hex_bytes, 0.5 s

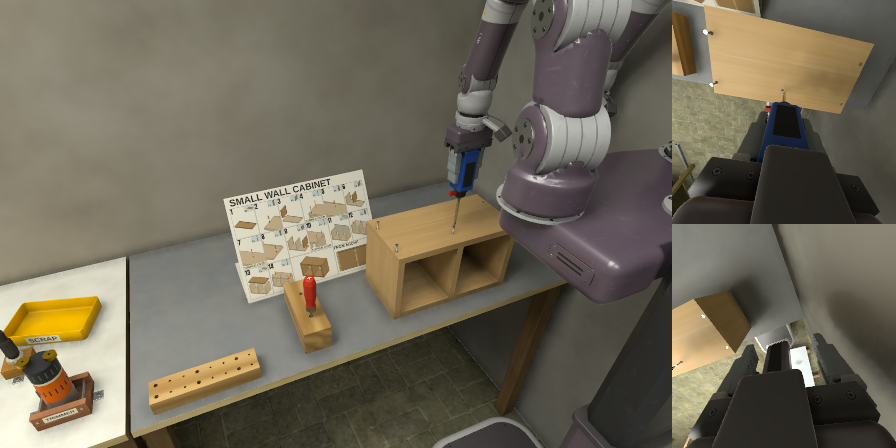R 631 481 1036, 0 100 -1, 99 0 17, 80. L 296 479 886, 2 100 -1, 93 -1 37, 46. Base. Camera 1659, -1 57 82, 100 2 0

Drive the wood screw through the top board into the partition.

7FB8047FF80080080025A80380B81B8008008009C9800800800
